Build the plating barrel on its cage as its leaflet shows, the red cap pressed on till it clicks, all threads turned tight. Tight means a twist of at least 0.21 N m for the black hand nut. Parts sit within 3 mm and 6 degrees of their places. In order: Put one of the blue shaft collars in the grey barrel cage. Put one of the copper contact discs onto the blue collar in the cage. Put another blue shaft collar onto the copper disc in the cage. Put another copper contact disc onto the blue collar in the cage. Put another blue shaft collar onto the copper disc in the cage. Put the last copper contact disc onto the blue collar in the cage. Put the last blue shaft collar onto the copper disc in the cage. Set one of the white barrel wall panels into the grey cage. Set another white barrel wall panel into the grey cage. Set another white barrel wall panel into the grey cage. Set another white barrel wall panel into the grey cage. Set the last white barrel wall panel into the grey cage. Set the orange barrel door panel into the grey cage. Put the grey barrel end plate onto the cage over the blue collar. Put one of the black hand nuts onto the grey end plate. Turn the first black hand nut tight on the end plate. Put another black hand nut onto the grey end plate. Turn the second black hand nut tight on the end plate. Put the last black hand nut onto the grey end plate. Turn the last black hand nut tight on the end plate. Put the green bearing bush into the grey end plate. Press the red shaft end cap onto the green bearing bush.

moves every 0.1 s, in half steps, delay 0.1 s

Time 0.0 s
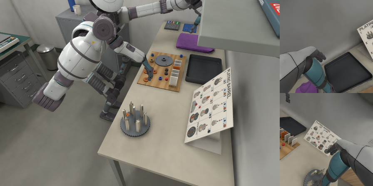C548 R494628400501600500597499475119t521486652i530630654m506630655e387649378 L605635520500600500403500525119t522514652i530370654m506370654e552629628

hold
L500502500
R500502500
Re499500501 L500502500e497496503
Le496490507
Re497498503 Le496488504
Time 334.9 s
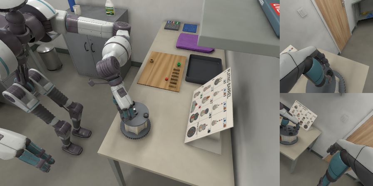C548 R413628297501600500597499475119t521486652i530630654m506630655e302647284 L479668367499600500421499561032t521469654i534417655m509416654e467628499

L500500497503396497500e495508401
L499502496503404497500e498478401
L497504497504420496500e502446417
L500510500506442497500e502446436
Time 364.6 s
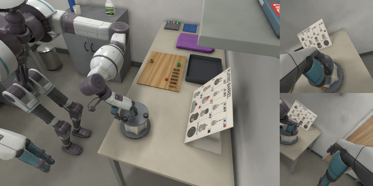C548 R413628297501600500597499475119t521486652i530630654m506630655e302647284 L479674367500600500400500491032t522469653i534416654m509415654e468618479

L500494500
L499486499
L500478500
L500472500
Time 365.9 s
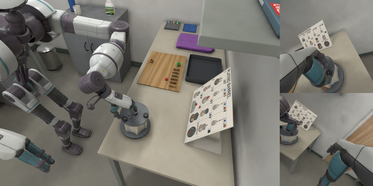C548 R413628297501600500597499475119t521486652i530630654m506630655e302647284 L479672366500600500400500491032t522469653i534416654m509415654e468617479

L500518500
hold
L500502500
Li499499501
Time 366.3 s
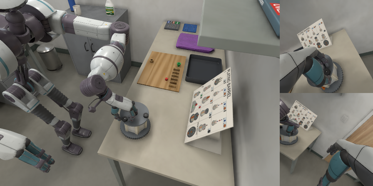C548 R413628297501600500597499475119t521486652i530630654m506630655e302647284 L479675366500600500400500491032t522469653i534417654m509415654e468618479

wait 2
L500500500t500498500i500501500
L501498501t500493499i500503499m500503499
Lt501483496i499508498m499508498
Lt502472491i499513496m499513495
Lt503469489i498514496m499514495
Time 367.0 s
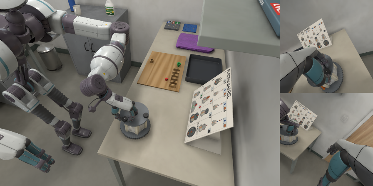C548 R413628297501600500597499475119t521486652i530630654m506630655e302647284 L479675366500600500400500492021t522462652i533421653m509420653e468618479

Li498513496
Lt503471489i498514496m500512496
Li498515496
hold
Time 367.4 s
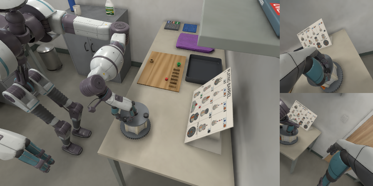C548 R413628297501600500597499475119t521486652i530630654m506630655e302647284 L479675366500600500400500491017t522460652i533422654m509422653e468618478

L501498501500502500500m499512495
L501498501500514500500
L501498501500528500500
L503498503500548500500e507488550
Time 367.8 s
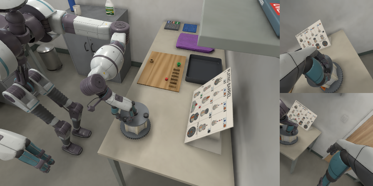C548 R413628297501600500597499475119t521486652i530630654m506630655e302647284 L479675366500600500400500502017t523460652i533423654m508422653e468617481

L503498503499570501500
L504500501499588501500e507486586
L503500503499596501500
L503498503499592501500e501484575
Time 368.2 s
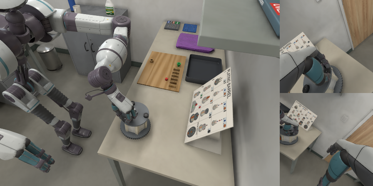C548 R413628297501600500597499475119t521486652i530630654m506630655e302647284 L479675367501600501419500558017t523460652i533423654m508423653e469614497

L504498501497584503500e500470557
L504500501497576503500
L503500500499570501500
L503498500499566501500t501471489i498514495
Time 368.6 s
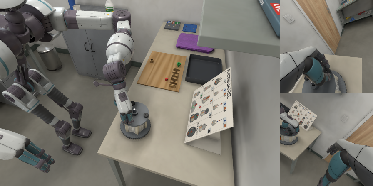C548 R413628297501600500597499475119t521486652i530630654m506630655e302647284 L480675367501600501464499593017t523460652i533423654m508423653e469610505

L504498499497564503500
L504500499499564501500e500518492
L504500499499566501500
L503498497501566501500e494560466
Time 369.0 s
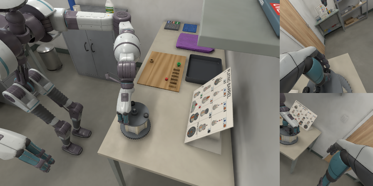C548 R413628297501600500597499475119t521486652i530630654m506630655e302647284 L480675367501600500512500599017t522460652i534423654m508423653e469614504

L503500497501568501500e490574453
L503500497501572501500
L500500497501568501500t501482494i499509497m500507497
L500500497501554501500t500497499i500502499m500501499
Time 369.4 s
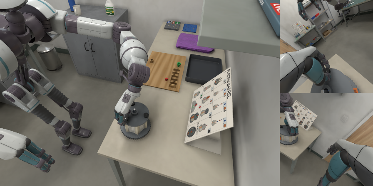C548 R413628297501600500597499475119t521486652i530630654m506630655e302647284 L480675367500600500559500581017t522460652i534423654m508422653e468626493

L500498497501530501500t500501500i500499500m500499500
L499492499500498500500
L500484500501468499500t499500500i499499500m500499500
L499476501501442499500i500499500m500499500e507472555
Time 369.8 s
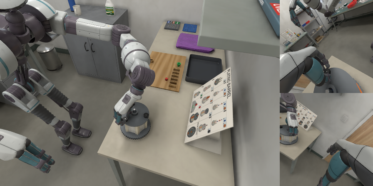C548 R413628297501600500597499475119t521486652i530630654m506630655e302647284 L480673366500600500560500580021t522463652i534421654m508421653e468625492

L499474501500428500500t500503500i500496500m500496500e507462566
L499480501497426500500t500505500m500496501
L499486501497428500500m501497501
L499490501499430499500i500498500m501498501
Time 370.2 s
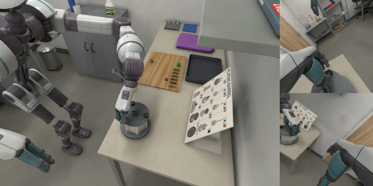C548 R413628297501600500597499475119t521486652i530630654m506630655e302647284 L480669367500600501510499599029t522466652i534417654m508417654e469618503

L497494500499430499500t499502501e497510523
L497498500499428499500e490566507
L499504499499426499500e483602486
L500502497499424499500e482590470
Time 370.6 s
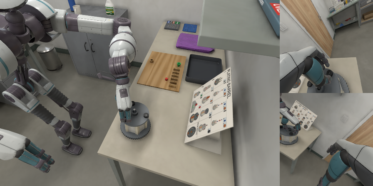C548 R413628297501600500597499475119t521486652i530630654m506630655e302647284 L480668367499600500458500591032t521468653i534416654m509416654e467628505

L499502499501424499500
L499506499501436499500
L499516499501456496500
L499532501503476497500
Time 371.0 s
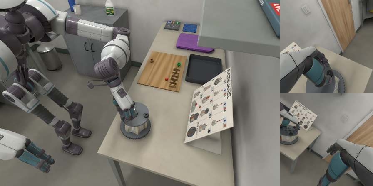C548 R413628297501600500597499475119t521486652i530630654m506630655e302647284 L480670366499600499422500563032t521468653i534416654m509416654e465635498

L499538501
L501528501
L500510500
hold
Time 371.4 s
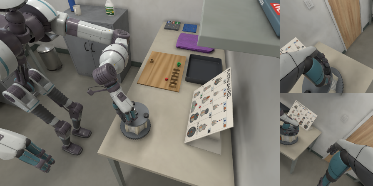C548 R413628297501600500597499475119t521486652i530630654m506630655e302647284 L480675367500600500420500560032t521468653i534416654m509416654e464638497

hold
hold
L500500497t501499500
L500498497t501495499m500501500
L500498497t502485496i499505499m500506498
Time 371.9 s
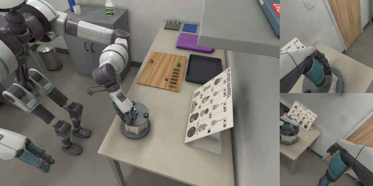C548 R413628297501600500597499475119t521486652i530630654m506630655e302647284 L480675366500600501420499560030t521467653i534416654m509416654e464638497

Lt502474492i498511497m499511496
Lt499504501i500499501m500500501
Lt500503501i500497501m500499501
Lt501490497i500504499m500505498
